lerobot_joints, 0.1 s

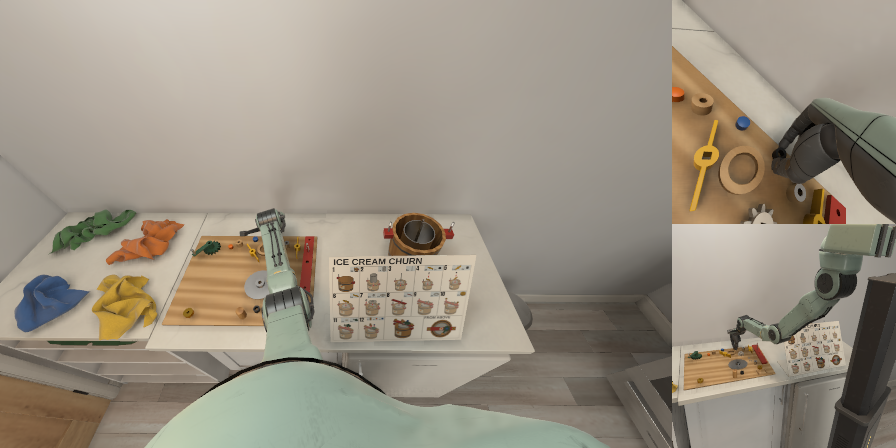R joints 7 37 51 -6 -52 11, 815 -92 30, 0 0 -100, 96 -27 0, 8, tips 20 38 149, 21 76 150, 8 52 89, -13 49 80. Torso joints 804. Base. Head -25 49. Camera 101 -34 872, 60 -28 -75, -43 -90 0
{"j1.pos": 7.2, "j2.pos": 37.3, "j3.pos": 50.8, "j4.pos": -6.4, "j5.pos": -51.5, "j6.pos": 10.7, "grip.pos": 7, "thumb_x.pos": 19.7, "thumb_y.pos": 37.5, "thumb_z.pos": 148.6, "index_x.pos": 21.2, "index_y.pos": 76.2, "index_z.pos": 150.0, "middle_x.pos": 7.9, "middle_y.pos": 52.2, "middle_z.pos": 89.5, "ring_x.pos": -13.4, "ring_y.pos": 48.5, "ring_z.pos": 79.7, "t1.pos": 804.3, "forward.pos": 0.0, "left.pos": 0.0, "turn_left.pos": 0.0, "pan.pos": -25.4, "tilt.pos": 48.6}

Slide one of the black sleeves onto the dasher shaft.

{"j1.pos": 7.2, "j2.pos": 37.0, "j3.pos": 52.4, "j4.pos": -6.3, "j5.pos": -52.9, "j6.pos": 10.5, "grip.pos": 4, "thumb_x.pos": 19.8, "thumb_y.pos": 39.5, "thumb_z.pos": 148.4, "index_x.pos": 21.2, "index_y.pos": 73.9, "index_z.pos": 149.8, "middle_x.pos": 7.8, "middle_y.pos": 52.2, "middle_z.pos": 88.5, "ring_x.pos": -13.4, "ring_y.pos": 48.5, "ring_z.pos": 78.8, "t1.pos": 804.4, "forward.pos": 0.1, "left.pos": 0.0, "turn_left.pos": 0.0, "pan.pos": -25.3, "tilt.pos": 48.6}
